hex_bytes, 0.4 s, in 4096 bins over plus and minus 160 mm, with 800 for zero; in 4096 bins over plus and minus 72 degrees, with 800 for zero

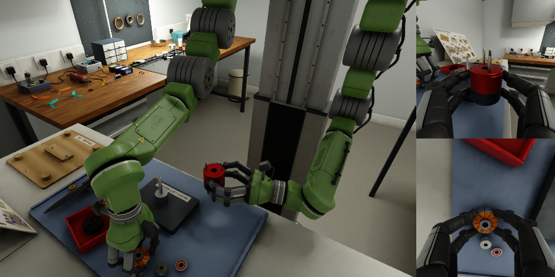R -153 517 302, 0 100 0, 38 0 92, 25, tips 19 -20 145, 18 20 146, -18 20 145, -18 -22 145. L 20 460 486, -96 0 29, 29 0 96, 50, tips 19 33 146, 18 -33 145, -18 -33 145, -18 34 146. Base. Camera 549, 0 56 83, 100 0 0

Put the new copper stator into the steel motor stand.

8348E85C7800800800EBF800800800800800800800800800800800800800800800800800800B81800800800800800800800800800800800800800800800
